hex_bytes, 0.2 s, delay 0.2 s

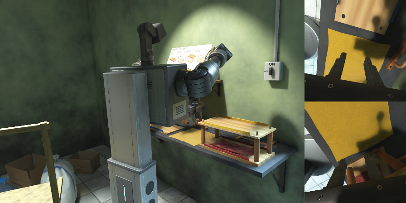R 277 425 1398, 14 99 9, 90 -17 41, 41. L 163 429 1557, 13 98 11, 76 -17 63, 41. Base. Camera 1368, -1 19 98, 100 6 0

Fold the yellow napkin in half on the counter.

82385092F810800723A107F084590C80C7FF841A16800800800
